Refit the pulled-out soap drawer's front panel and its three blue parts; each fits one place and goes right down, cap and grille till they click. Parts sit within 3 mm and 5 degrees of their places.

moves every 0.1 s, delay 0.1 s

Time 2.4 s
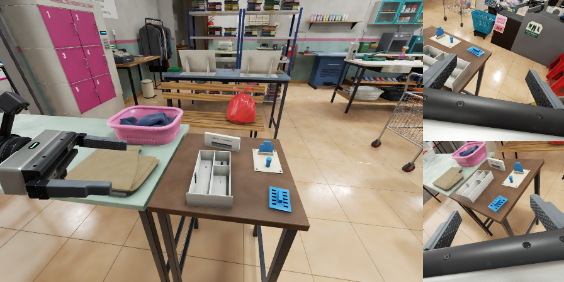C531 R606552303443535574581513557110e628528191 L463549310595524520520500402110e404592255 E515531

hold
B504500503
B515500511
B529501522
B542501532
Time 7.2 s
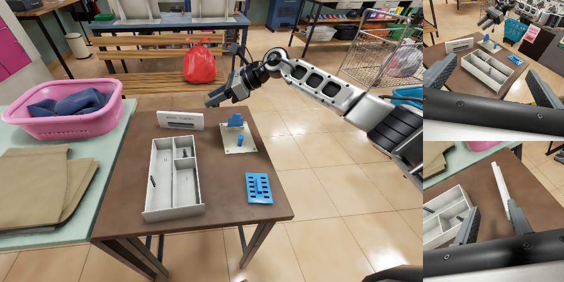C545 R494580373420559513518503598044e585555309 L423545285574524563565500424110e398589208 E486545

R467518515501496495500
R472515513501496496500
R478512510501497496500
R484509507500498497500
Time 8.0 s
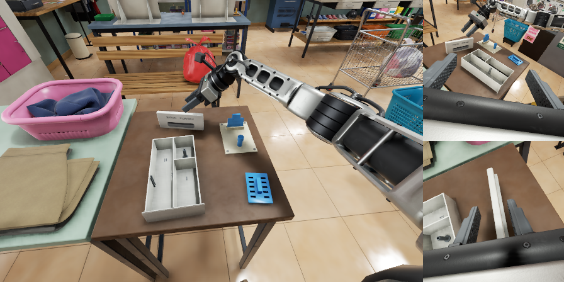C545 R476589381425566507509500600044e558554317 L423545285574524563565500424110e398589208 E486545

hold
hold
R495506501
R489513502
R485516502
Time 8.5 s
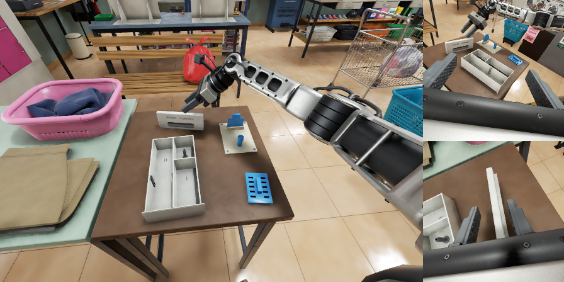C545 R475591381425566507510500600044e557554317 L423545285574524563565500424110e398589209 E486545

R485516502
R487514502
R491510501
R495505500
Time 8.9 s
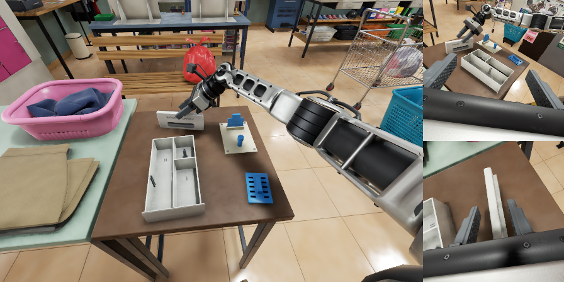C545 R469598382425566507509501600044e549555317 L423545285574524563565500424110e398589208 E486545

hold
hold
hold
R501500501500501500460
R500500500500501500460
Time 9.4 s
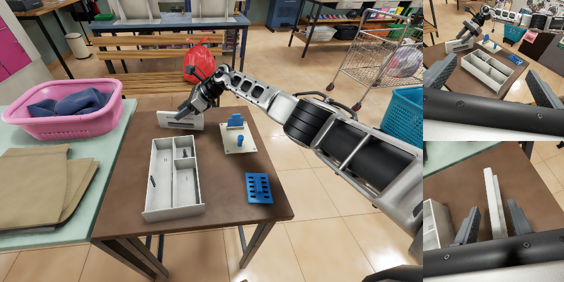C545 R468598382425566507510500600044e547556317 L423545285574524563565500424110e398589208 E486545

R500500500500500500460
R500500500500500500487
hold
hold
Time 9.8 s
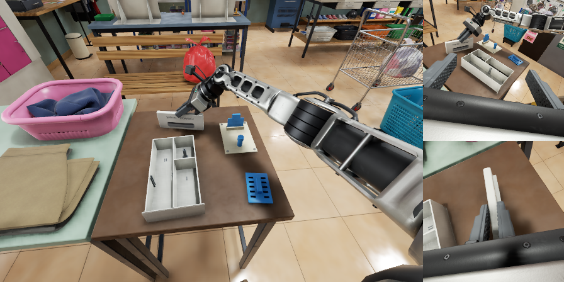C545 R468598382425566508510500599013e548556317 L423545285574524563565500424110e398589208 E486545

R500496500
R500489500
R500479500
R500471500
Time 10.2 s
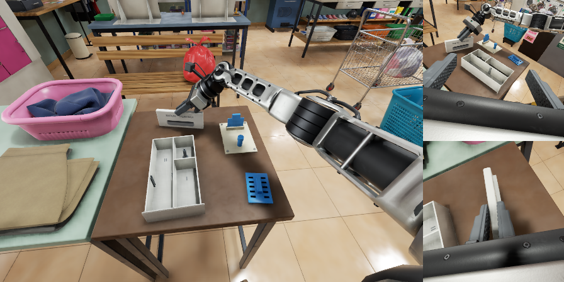C545 R468596382425566508511500599013e548555317 L423545285574524563565500424110e398589208 E486545

R500469500
R500472500
R501480500
R500491500
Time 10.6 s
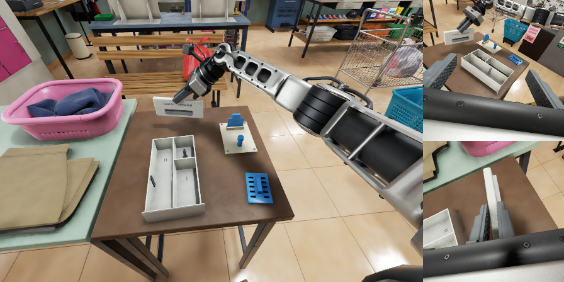C545 R468583382425566508511500599013e551550319 L423545285574524563565500424110e398589208 E486545

hold
hold
R500499500
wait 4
R501499489501499500500
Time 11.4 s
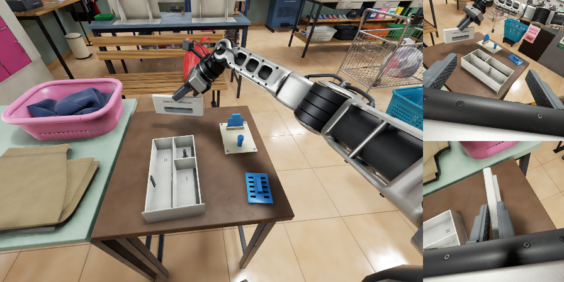C545 R468581382425566508510500599013e551549319 L423545285574524563565500424110e398589208 E486545

R502499476501498500500
R504500465500497500500
R504500457499496500500
R504500450499495500500e534504493
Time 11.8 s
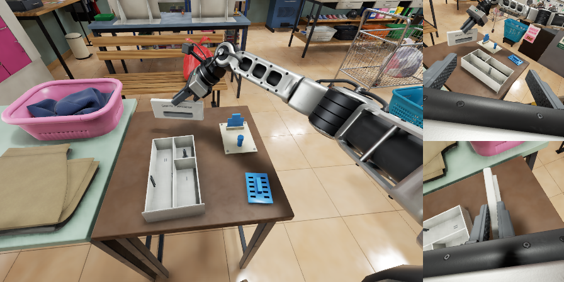C545 R469581373425566507508499600013e561551318 L423545285574524563565500424110e398589208 E486545

R504499446499495500500e532502492
R505500445499495500500e530501491
R505500445500495500500e525502491
R504500445500495500500e522502491
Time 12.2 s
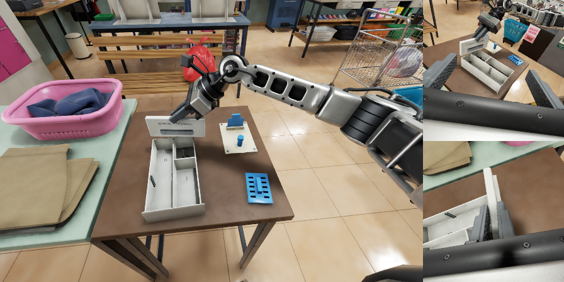C545 R471581350425566501501500600013e575553314 L423545285574524563565500424110e398589209 E486545

R504500444499495500500
R504499444499495500500
R504499445500495500500
R504500446500495500500
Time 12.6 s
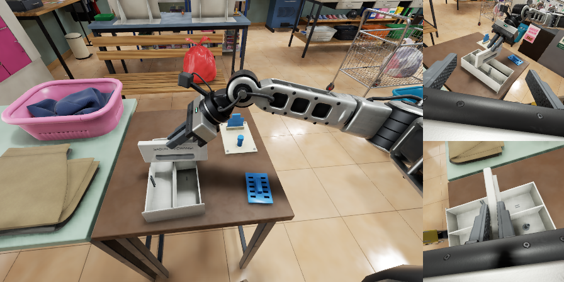C545 R473581325425566496494500600013e584553310 L423545285574524563565500424110e398589208 E486545

R504500447499495500500
R504500453499495500500
R504501460500496500500
R502504472
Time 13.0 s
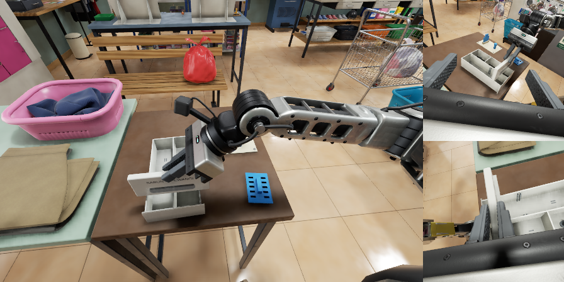C545 R475581302425566491487500599013e588555308 L423545285574524563565500424110e398589209 E486545

R501506482500499500500
R500504491
R500501498499499500500
hold
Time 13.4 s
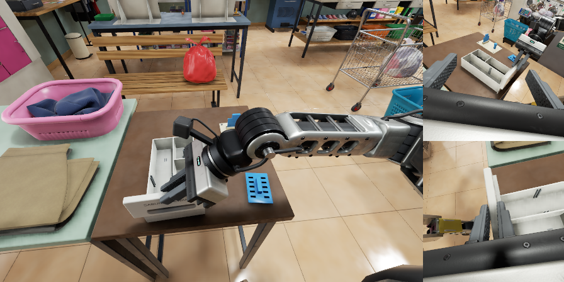C545 R476583293425566489485500599013e588557307 L423545285574524563565500424110e398589208 E486545

hold
R500501500501500500500
R500502500
R500504500e501499500
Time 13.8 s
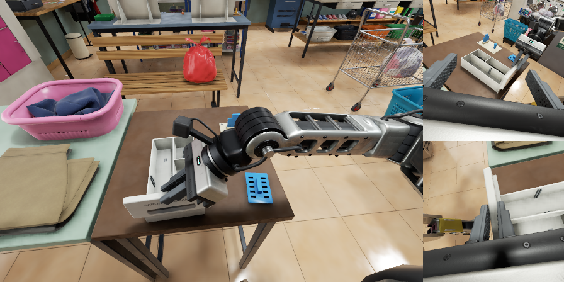C545 R476583294426566488485500599013e588557307 L423545285574524563565500424110e398589208 E486545

R500505500e501501499
R500507500e501502499
R500508500
R500505500
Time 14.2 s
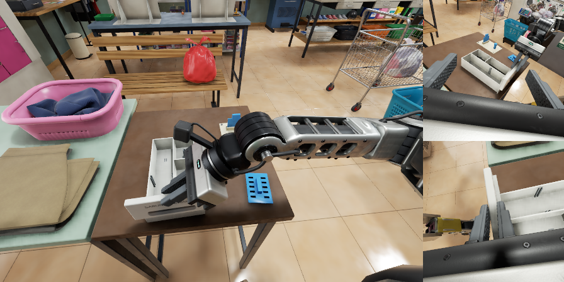C545 R476585293426566488485500599013e588558307 L423545285574524563565500424110e398589208 E486545

hold
hold
R500505500
R500510500
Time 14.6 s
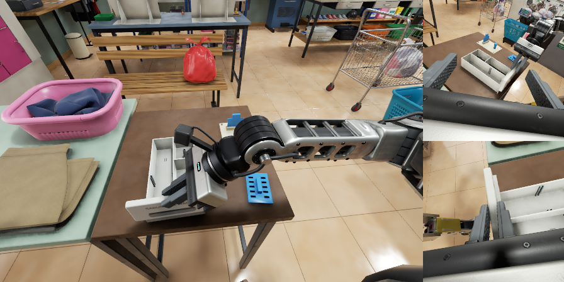C546 R474585288425566489485500599013e586557300 L421544280574524563565500424110e395587203 E486545

R500513500
R500514500
R500514500
R500514500
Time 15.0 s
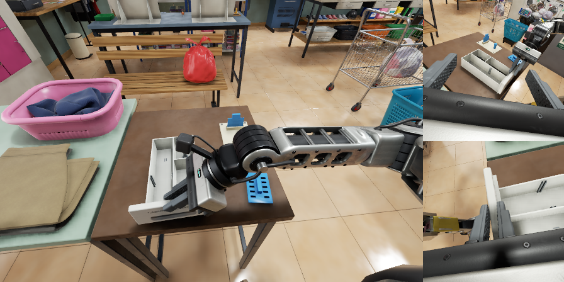C546 R474591288426566489485500599013e587559299 L421544280574524563565500424110e395587203 E486545

R500512500
R500509500
R500506500
R500504500
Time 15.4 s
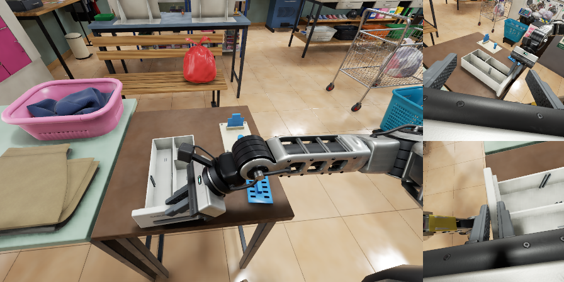C546 R474596288426566489485500599013e587562297 L421544280574524563565500424110e395587203 E486545

hold
hold
R501502500500500500517
hold
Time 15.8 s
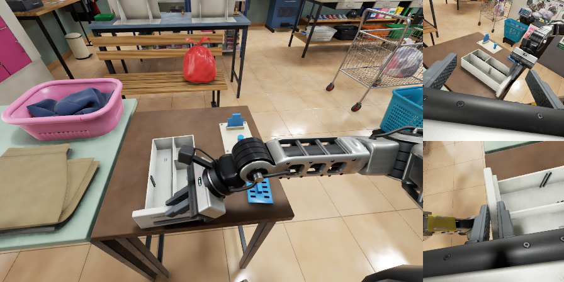C545 R476598293425565489485500599013e589563303 L423545285574524563565500424110e398589209 E486545

R500501500
hold
R500494500
R501485501
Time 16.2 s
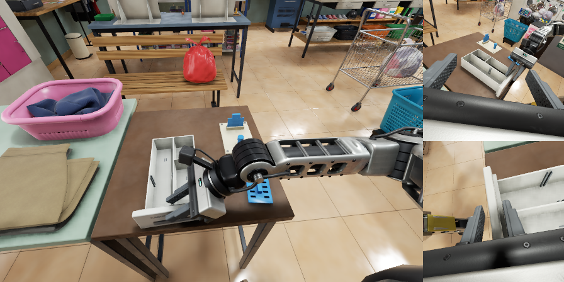C546 R474597288425566489485500599030e587562297 L421544280574524563565500424110e395587203 E486545

R505480509
R513482522500501500500
R520488533
R524494540
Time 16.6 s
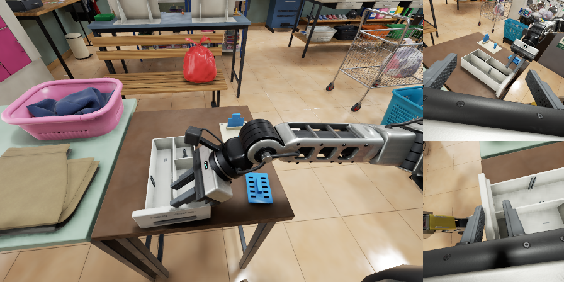C546 R477590292425566490486500599030e590557297 L421544280574524563565500424110e395587203 E486545

R525498544
R526500545
R527501544500501500500
R527501544
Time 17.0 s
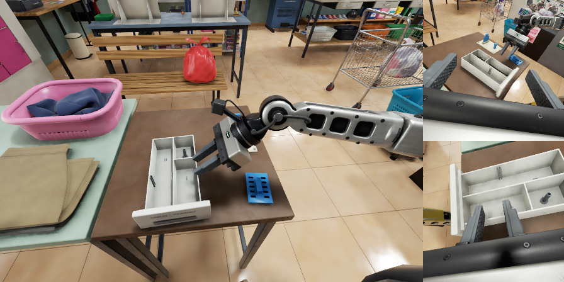C546 R489589313425565490487500599030e598552294 L421544280574524563565500424110e395587203 E486545

R526501544
R526501544e500497501
R526501544500501500500e497496504
R526500544
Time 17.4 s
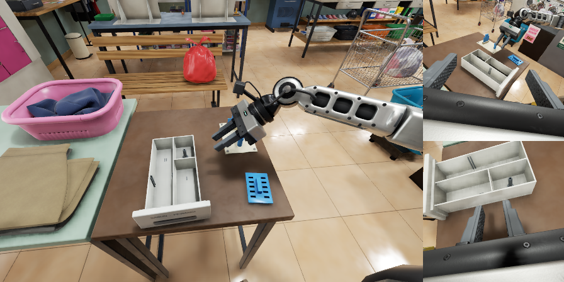C545 R503590339425565490487500599030e601552299 L423545285574524563565500424110e398589208 E486545

R526500544
R526501544
R526501544501501499500
R526501544
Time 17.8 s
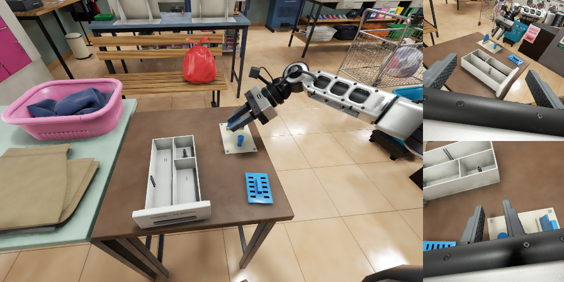C545 R515590358425565490487500599030e597552303 L423545285574524563565500424110e398589208 E486545

R524500541500501500500
R521501536
R517501529500501499500
R513501522
